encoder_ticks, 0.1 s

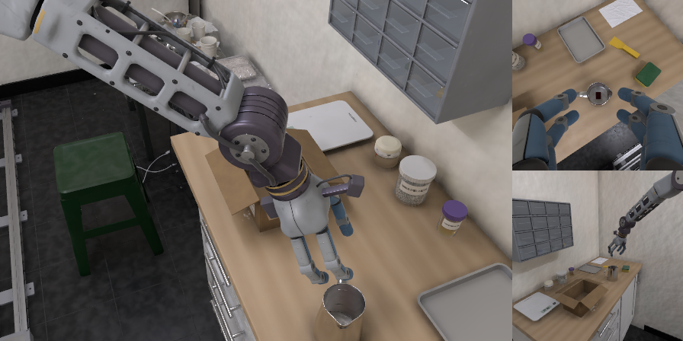R joints 30 48 76 0 28 90, 852 -402 1111, 40 -24 -88, -50 -86 0, 59, tips 18 -38 146, 18 38 147, -18 37 147, -18 -38 147. Torso joints 577. Camera 586 -759 1701, 27 66 -70, 93 -37 0
2394,2597,2910,2050,2367,3068,59,18,-38,146,18,38,147,-18,37,147,-18,-38,147,577

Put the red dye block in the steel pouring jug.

2395,2590,2915,2050,2372,3068,60,18,-38,146,18,38,147,-18,38,147,-18,-38,147,577
